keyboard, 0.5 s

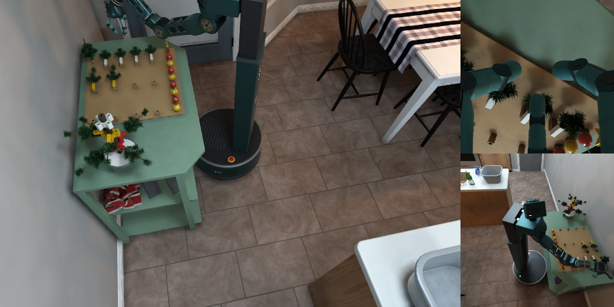R -592 1102 1501, -2 100 -9, 97 4 24, 38, tips 0 -28 153, 23 13 152, -24 14 152. Base. Camera 2048, 2 85 53, 100 -2 0

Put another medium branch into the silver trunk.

> f18
